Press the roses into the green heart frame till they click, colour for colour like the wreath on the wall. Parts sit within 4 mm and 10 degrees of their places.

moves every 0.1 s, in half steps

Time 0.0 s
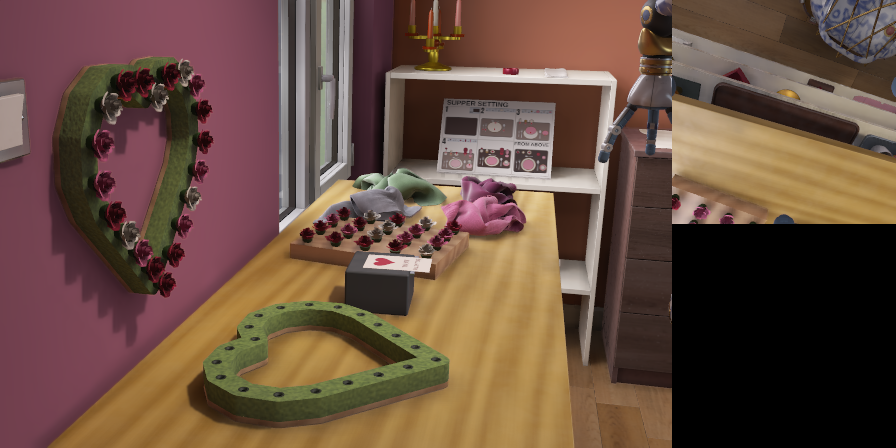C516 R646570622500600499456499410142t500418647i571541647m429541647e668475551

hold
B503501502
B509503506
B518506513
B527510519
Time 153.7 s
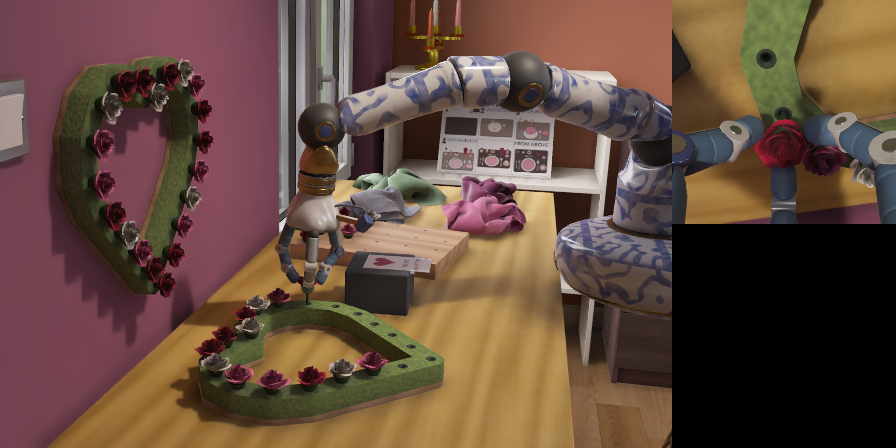C516 R491612570493600504415496447030t500477646i520512646m480511646e574533582

R500506500
hold
hold
R501510502t500502499i497498499m503499499
R501520502t500501500i499499500m501500500
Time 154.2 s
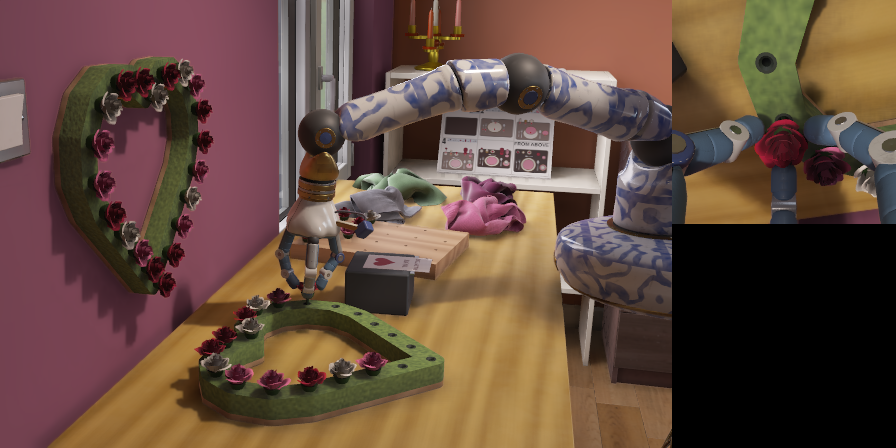C516 R491615570492600504415496447031t500476646i520512646m480511646e574533582

Rt500499500i501500500m499500500
R500500500t500499500i501501500m499500500
R500486500t500498500i502501500m498501500
R498478501t500498500m498501500
R498482501
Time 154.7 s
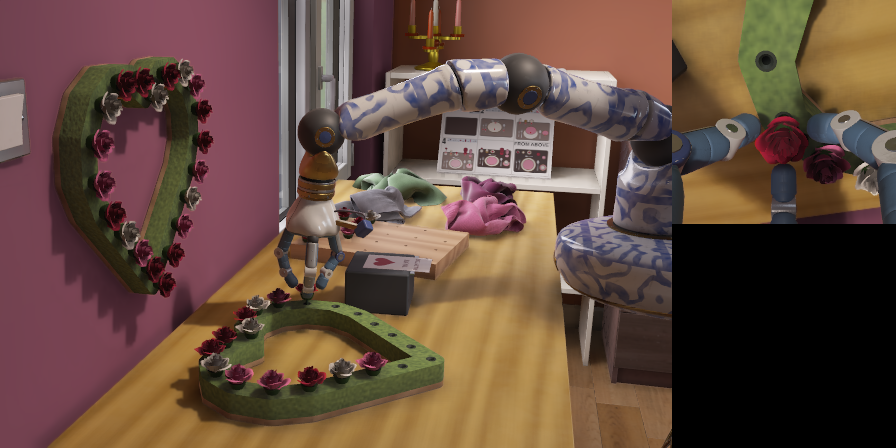C516 R491613570492600504415496447036t500474647i523513647m478513647e574533582

hold
Rt500499500i501501500m499501500
hold
R500498500t500503500i497498500m503499500
R500494500t500509500i492495500m508496500
R500490500t500512500i490494500m510494500
R502490499t500506498i492495497m507495497
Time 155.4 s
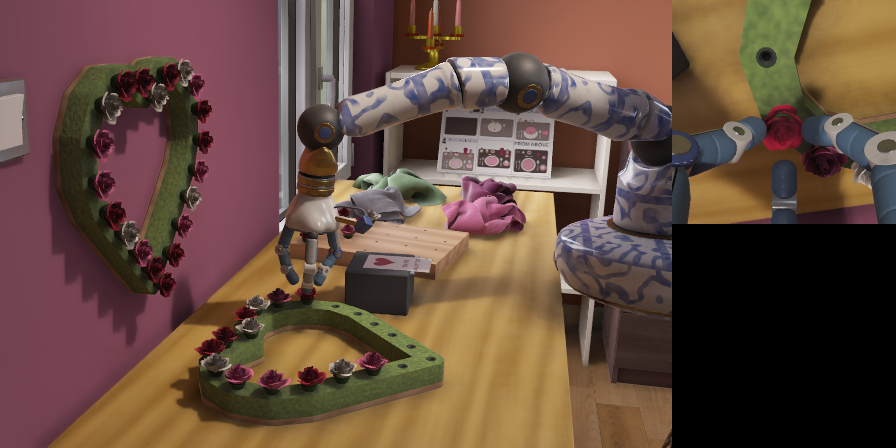C516 R491612570492600504415496447024t500481647i517510647m483510647e574533582

Rt500501500i498499500m501499500
R500508500t500501499i498499499m501499499
R499520503t500510497i489494495m511494495
R498528501t500501501i499499501m500500501
R499532503t500502499i496497498m502499499
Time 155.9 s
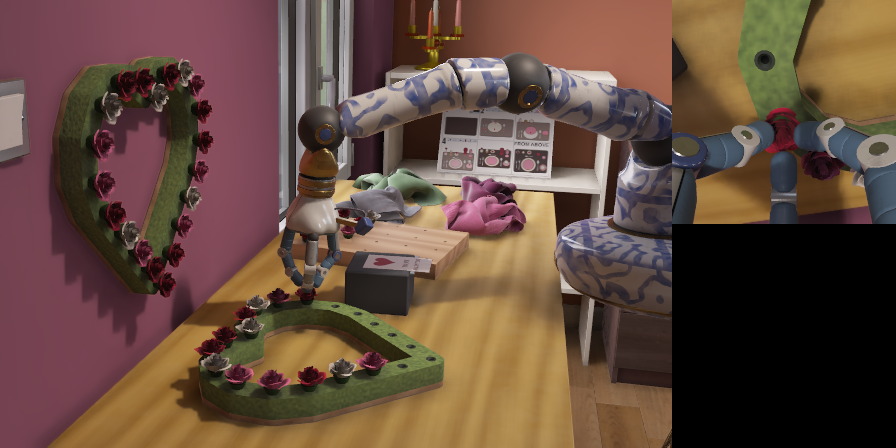C516 R491613570492600504415495447014t500484646i513508646m489506644e573533582

R499534503t500503498i495496497m502499499
hold
hold
hold
R499506503i495496499
R500480506t500498501i500499500m498501501
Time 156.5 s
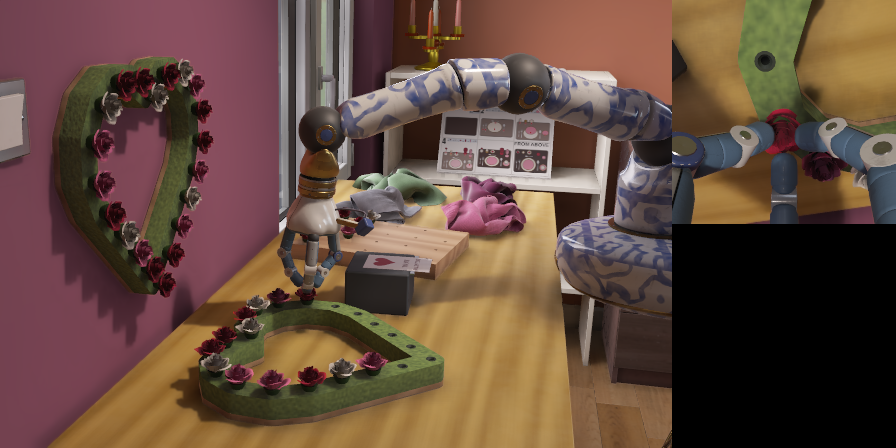C516 R491613570492600504415495447015t500484645i514509645m488507644e573533582

R504460520502496499500t500488501i510505501m488506502
R509448537501490502500t500480502i517510502m481511503
R516466564500482500500t500483501i516509502e518444517
R520484592500474500500
R525496605502470499500
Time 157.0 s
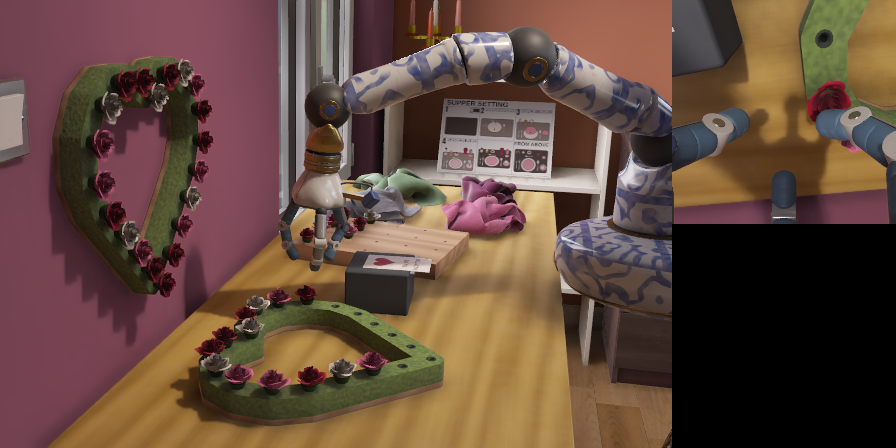C516 R493605580492600503421495440050t500466647i528516647m472516647e577521587

R526498609502470499500i502501500
R526500609502470499500
R526500609502470499500
R528500609502470499500
R527500607499472498500
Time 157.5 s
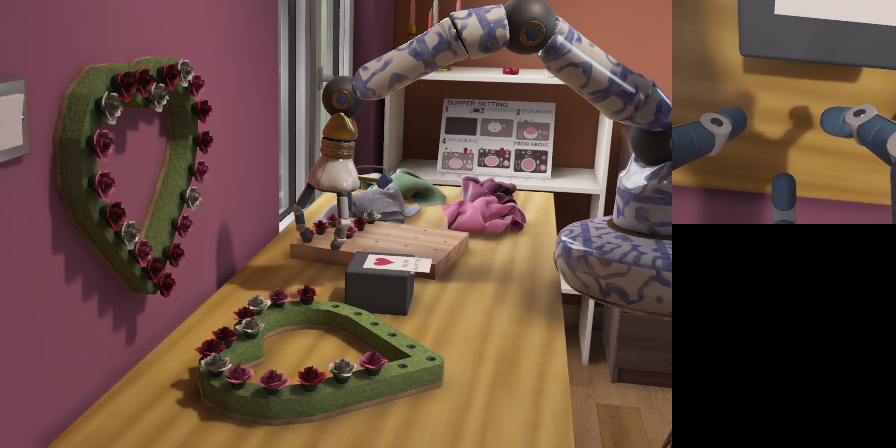C516 R500605611491600501442495418055t500464647i531518647m470517647e580510601

R525500607499472498500e505484557
R525500607502470499500
R526502609502470499500
R526500609500470500500
R526502609500470500500
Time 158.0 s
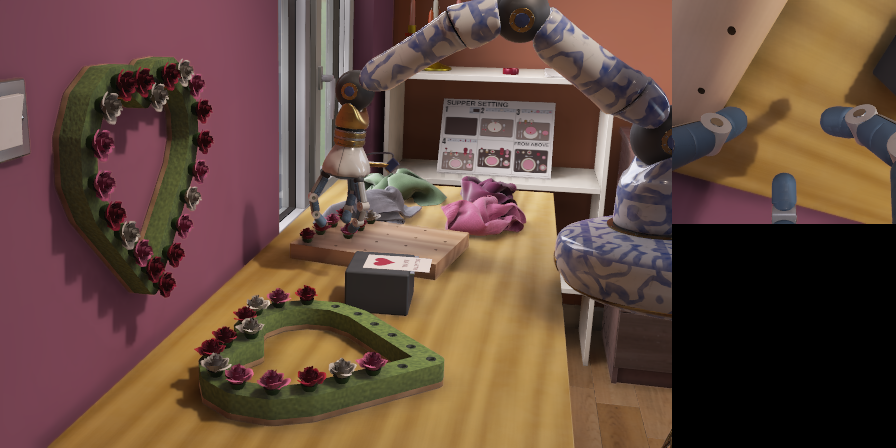C516 R507605639491600498466495406055t500464647i531518647m470517647e582507618

R526500605502470499500
R527500607502470499500
R526502609502470499500e504512560
R525502607500470500500e504518560
R524502604500472500500
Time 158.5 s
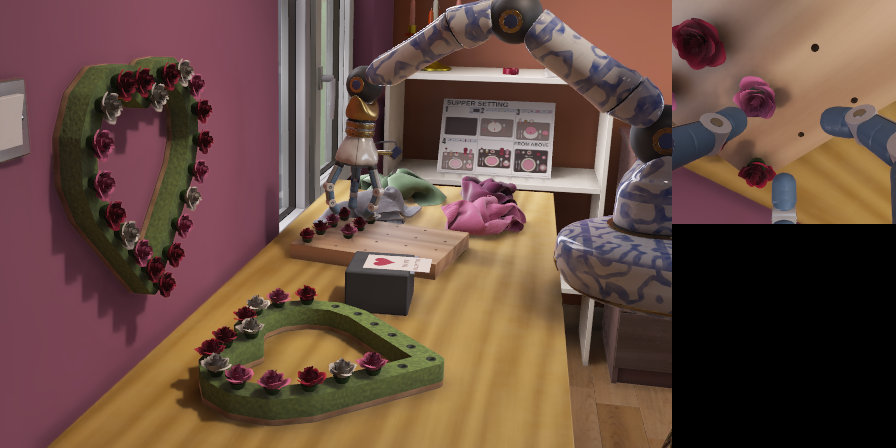C516 R513605667492600496493495400055t500464647i531518647m470517647e583509634

R525506593500474500500
R521514579502478499500
R513522555502484499500
R506526532500492500500
R504518513
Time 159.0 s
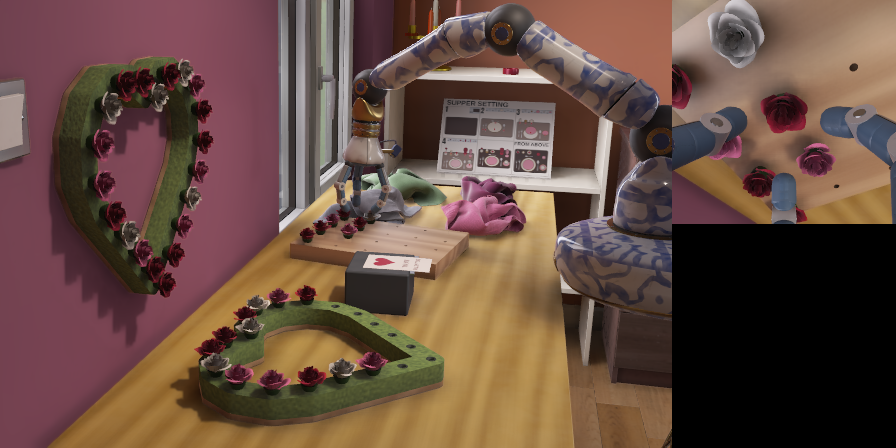C516 R518610685493600494510495401055t500464647i531518647m470517647e584515646

hold
hold
hold
R499516498t500503500i497498500m503498500
R501530497t500508500i492495500m508495500
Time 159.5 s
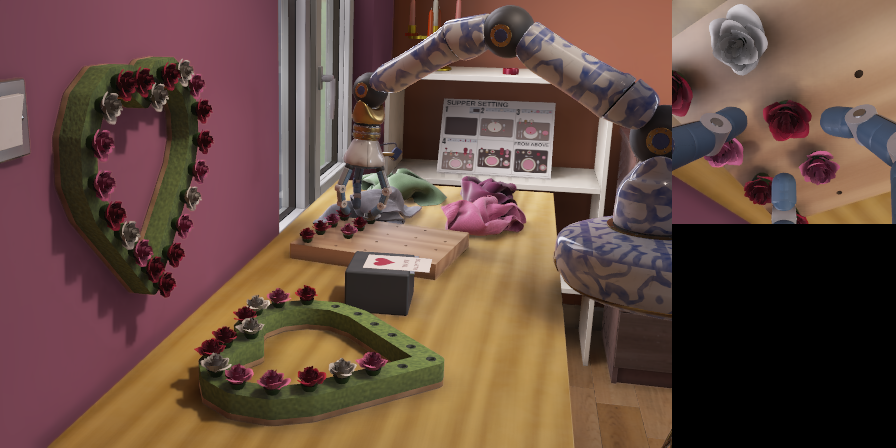C516 R518611685493600495510495401054t500465647i530518647m470517647e583516647

R501534497t500512500i489494500m510494500
R502528499t500510500i495497500m505497500
R500518500t500505500i495497499m505497499
Rt500501499m504498498
R500504500t500502498i493496497m507496497
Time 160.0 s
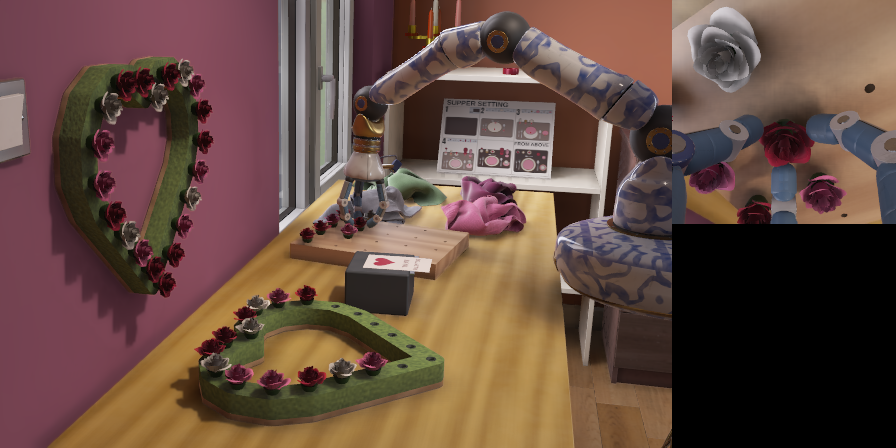C516 R518617685493600494510495401033t500476647i522513647m479512647e582519647

Rt500503498m507496497
R500500500t500502499i496498498m504498498
R500494500i496498499m505498499
R500474500m504499499
R500452500
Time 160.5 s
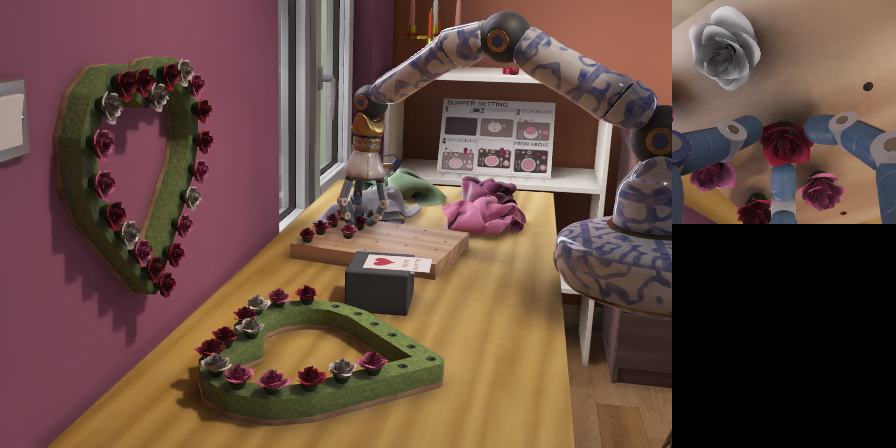C516 R518616685493600495510495401032t500476646i521512646m480511646e583518647

R501430496
R498418488
R493424458
R489442426e509458447
R485468400500502500500
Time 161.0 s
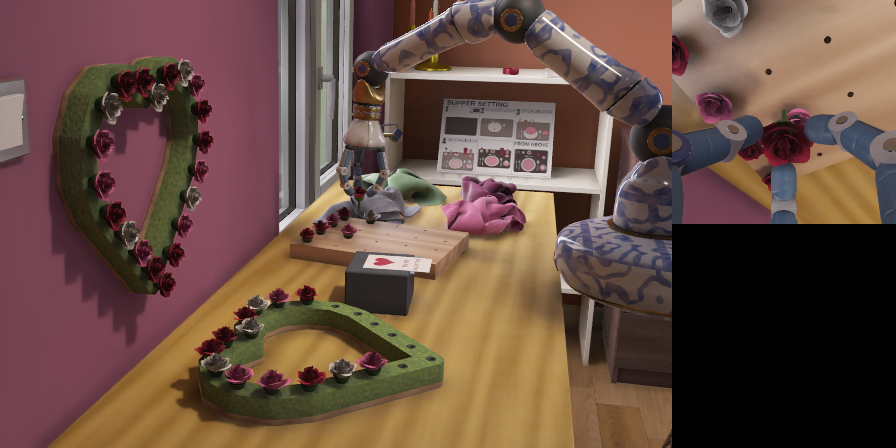C516 R517598677493600495510496401032t500476646i521512646m480512646e587508640

R484486390500504500500
R486498389
R486500389499502498500
R484500388
R484500388500504500500
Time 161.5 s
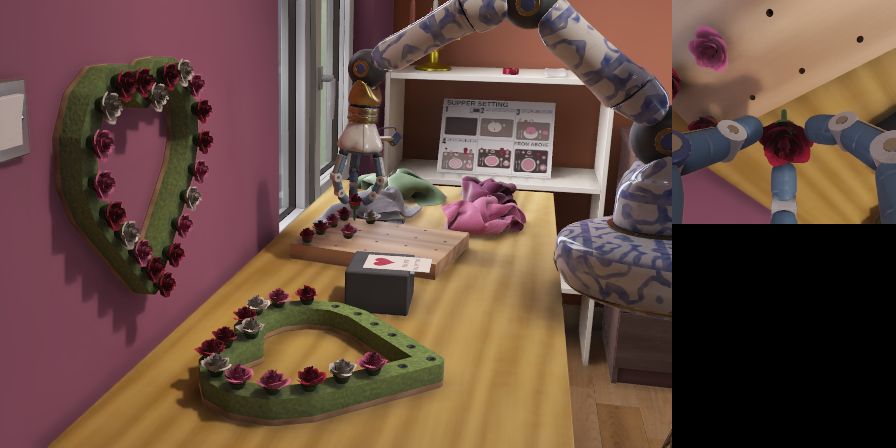C516 R513596648493600496507496400032t500476646i521512646m480512646e587501625

R484500390498504501500
R486500389
R486500387498502501500
R484498388e497502442
R484498390500502500500
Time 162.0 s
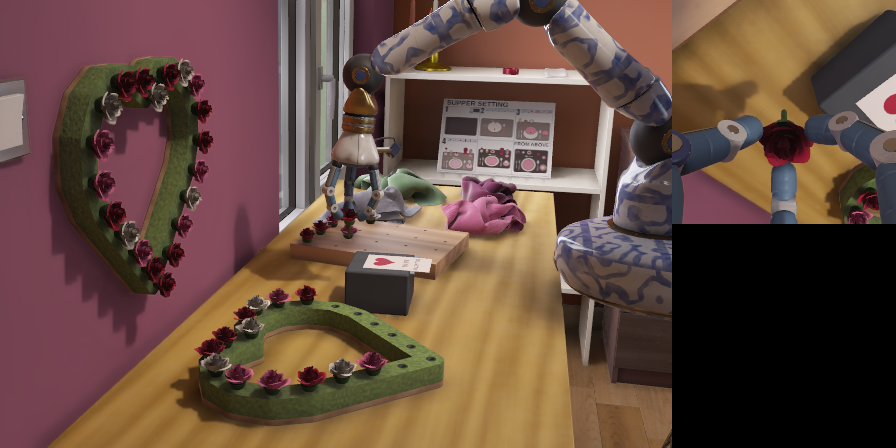C516 R510597621493600495505496400032t500476646i521512646m480512646e587500612

R484500388500504500500
R486500387
R486500389498502501500
R486500389498502501500
R484502390498504501500
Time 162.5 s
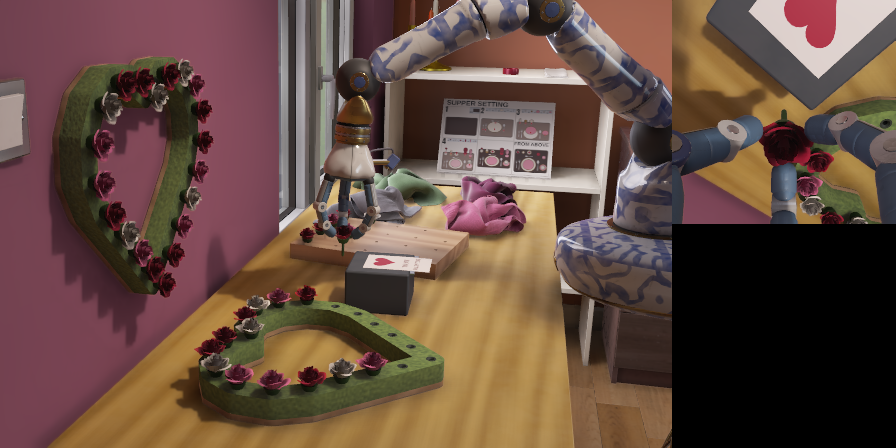C516 R506597589493600496502496400032t500476646i521512646m480512646e585504598

R485510392
R488522401500502500500
R491540432
R495552464
R498548488i496497498m503498499
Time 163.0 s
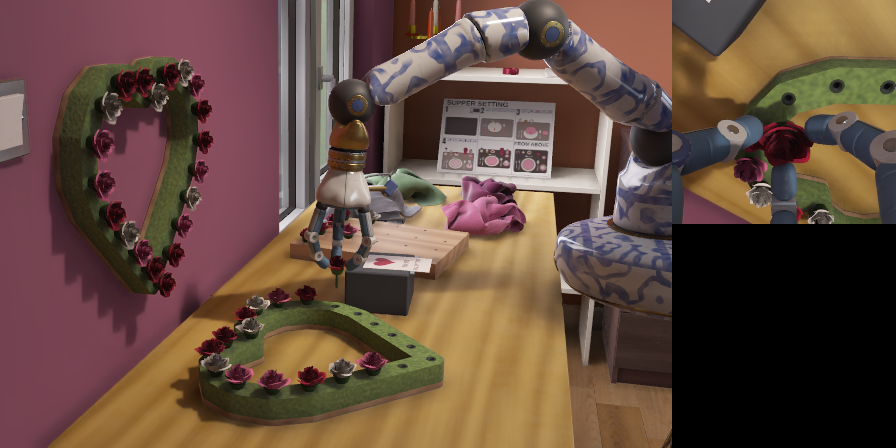C516 R503604568493600496500496400032t500476646i521512646m480512646e581513588

R501532497
R502518499
hold
hold
R501498502
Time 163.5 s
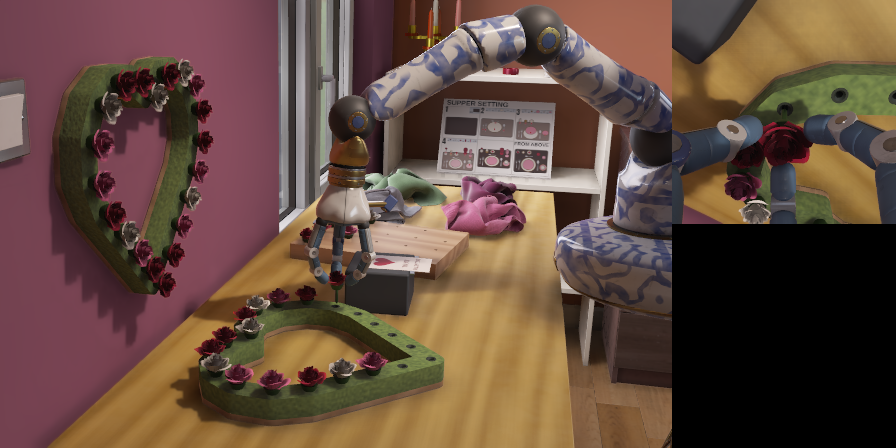C516 R503609568493600496500496400032t500475646i521511646m479511646e580515588

hold
hold
R499502498
R497508497
R497518497e497512490
R500526500
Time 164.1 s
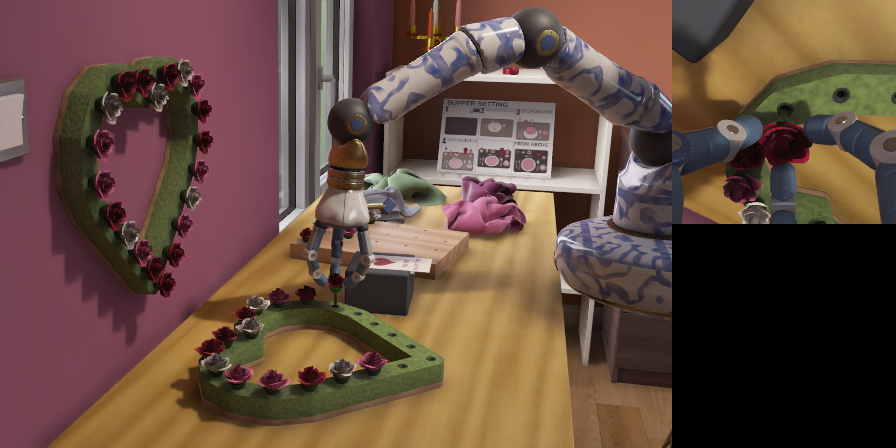C516 R502611568492600496500496400032t500475646i521511646m479511646e580516587

R501520502
R501508502
R500500500
hold
R500502500i498498499m503499499
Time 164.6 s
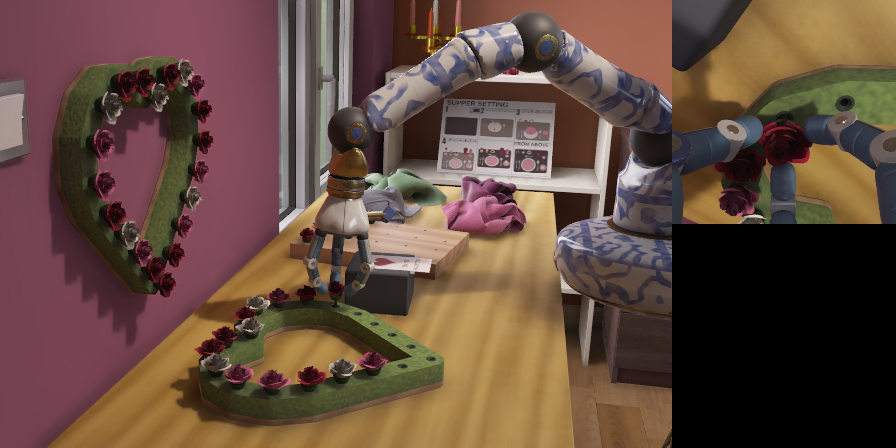C516 R503613568492600496500496400032t500475646i521511646m479511646e579517587

R500512500t500501500i499499500m501500500
R500518500t500499500i501500500m499500500
R500512500t500498500i501501500m499501500
R500500500t500498500i502501500m498501500
R500486500t500498500i502501500m498501500
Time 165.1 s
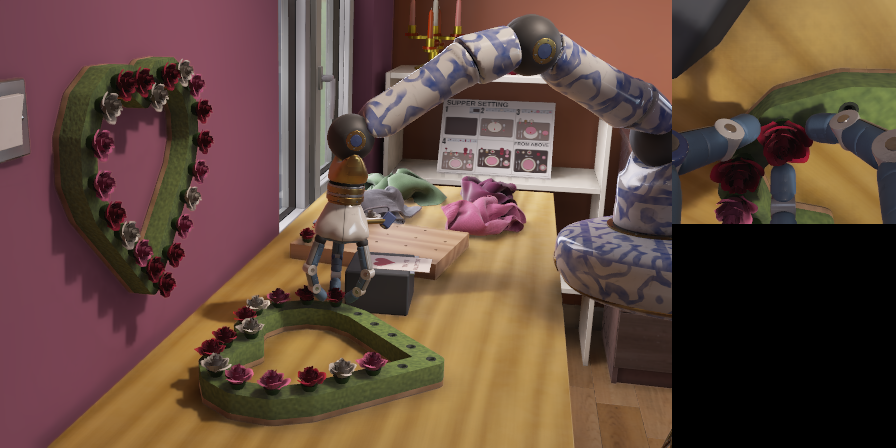C516 R503616567493600496500496400035t500474646i522512646m478512647e579518587

R501478502t500499500
R501482502t500499500i502502500m497502500
hold
Rt500499500
hold
Rt500501501i498499500m503499500
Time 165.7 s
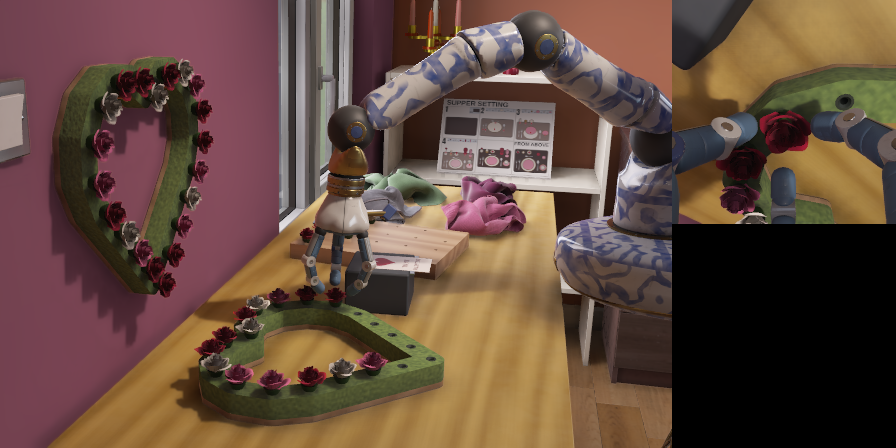C516 R503613568492600496500496400041t500472646i525514646m475514647e579517587

R500494500t500507501i493496500m508496500
R500490500t500511500i490495500m511494500
R500490500t500512500i490494500m510494500
Rt500504499i496498499m505497498
R500508500t500510496i487493494m513493493
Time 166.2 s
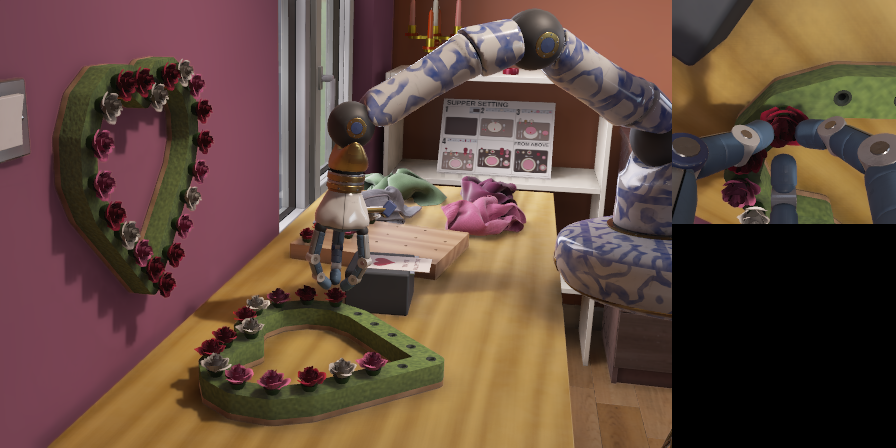C516 R502611568492600496500496400017t500483646i515508646m486508646e580516587

R500518500t500502500i498499500m502499500
R500526500t500506498i493496497m507496497
R498532501t500502499i497498499m501499500
R496534501
hold
hold
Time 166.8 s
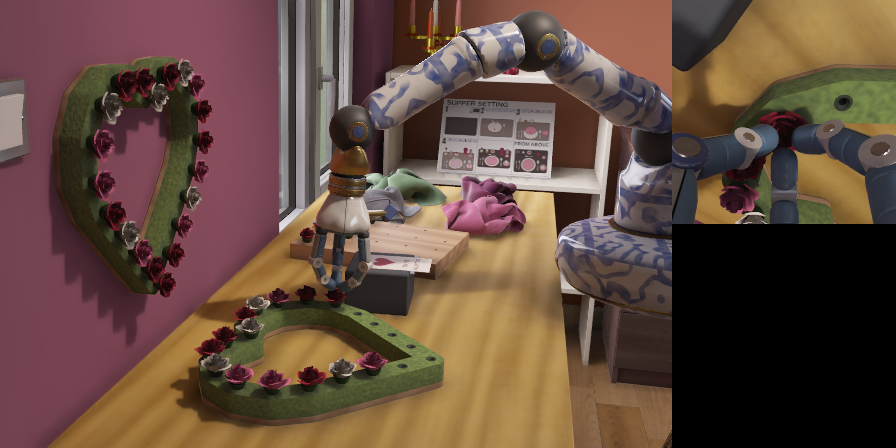C516 R503613568492600496500496400008t500487644i512508643m492505643e579517587

R498506501t500500501i499498500m498501501
R499482503t500491502i507503502m490506503
R498462515500502500500t500482502i516508503m480511504
R504450534500504500500t500479502i518510503m479512503
R508466565500508500500
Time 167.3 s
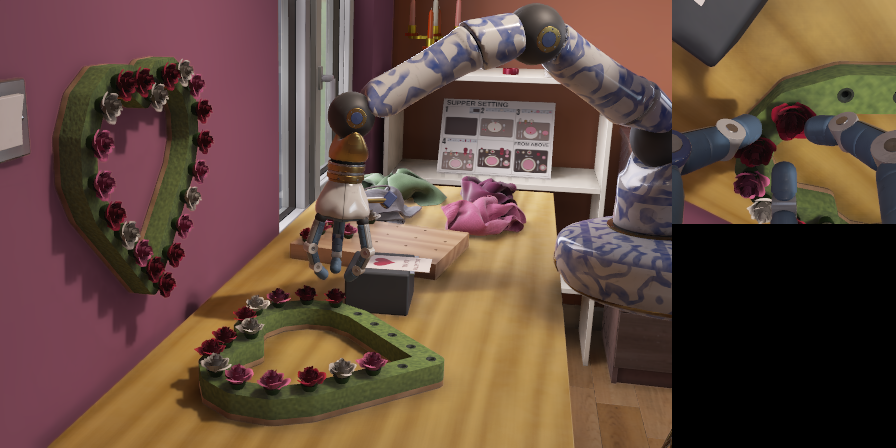C516 R503606571493600496499496400039t500471647i524514646m477513647e581513589

R507486590500510500500t500493500i507504500
R507496605500512500500e508474539
R509498608500512500500e506478538
R510500606500514500500
R511500608502514499500
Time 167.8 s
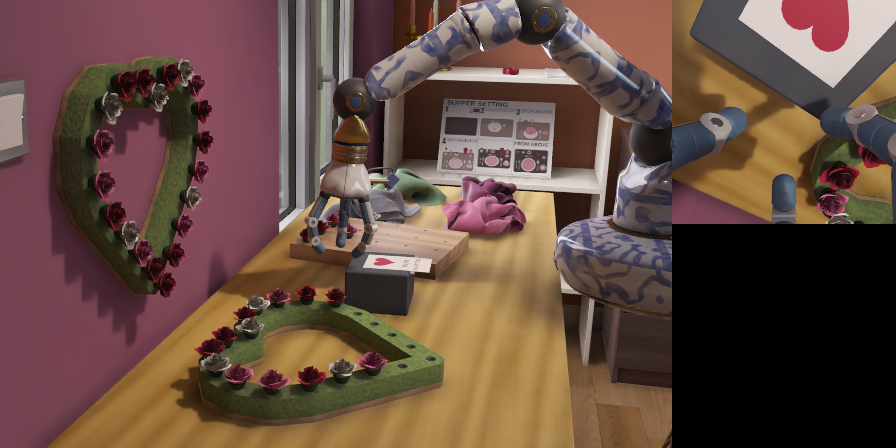C516 R505605597492600496488495401055t500464647i530518646m469518647e583506600

R509502604502512499500
R510500606500512500500
R511500608500512500500
R510500606500512500500
R510502606502512499500
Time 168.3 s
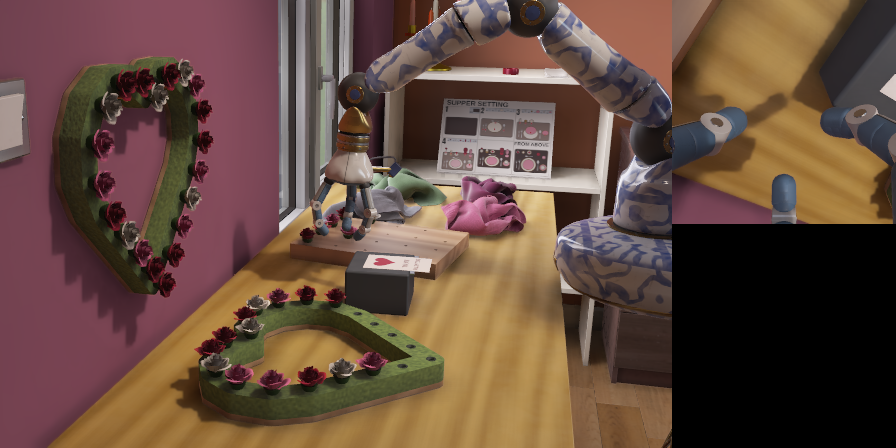C516 R507605624491600497477495403055t500464647i530518646m469518647e583505612

R511502608502512499500
R510502606502514499500e496510541
R510500606500514500500e494514542
R510500606500512500500
R510502606500512500500
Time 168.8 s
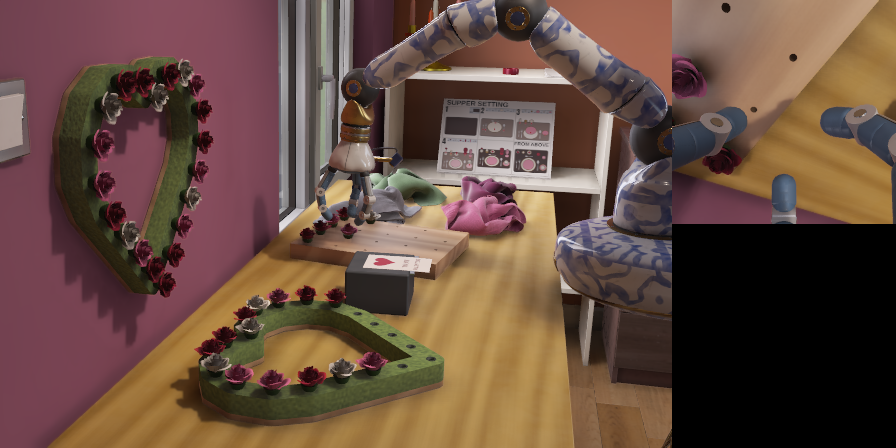C516 R510605652491600498466495406055t500464647i530518646m469518647e582507624

R509508596500512500500
R507512577500510500500
R504520553
R501526531503504501500
R502518512
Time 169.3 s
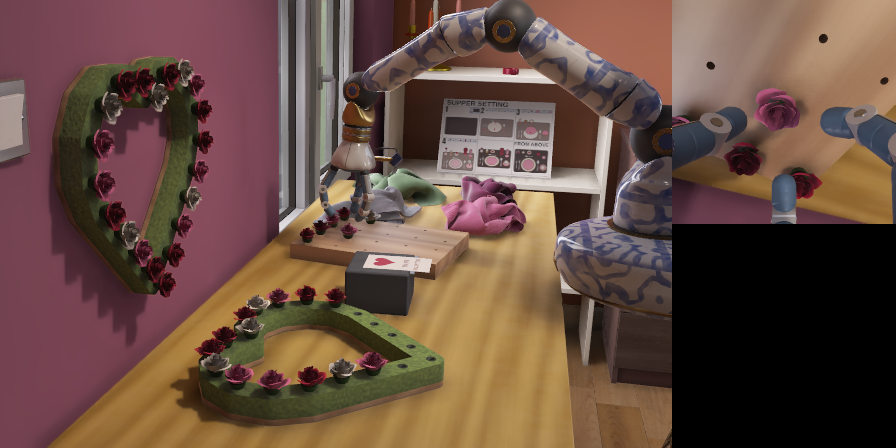C516 R511609670491600499459495409055t500464647i530518646m469518647e580513634

R501506504
R503500501500500500500
R500500500
hold
R500502500t500503500i498499500m503498500
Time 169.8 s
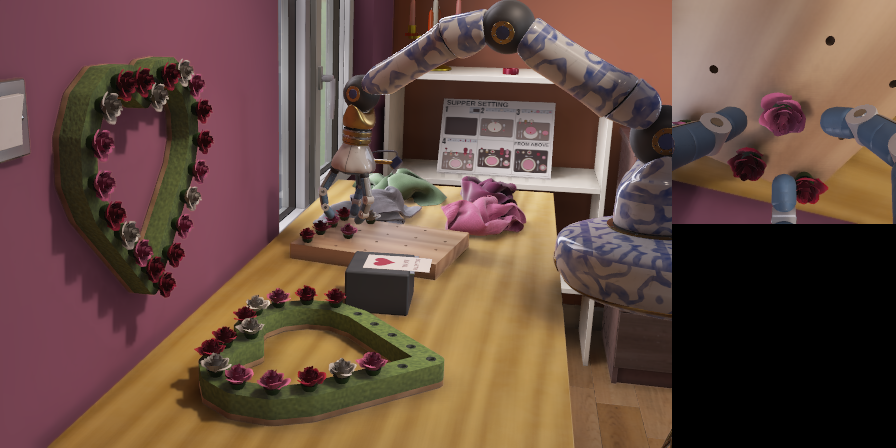C516 R511610670491600499459496409055t500464647i530518646m469518647e580513634

R502516499t500508500i493496500m508496500
R502532499t500512500i490494500m511494500
R502534499t500503500i498499500m502499500
R501528502t500504499i494497499m506496498
R500516500t500502500i498499500m503498500
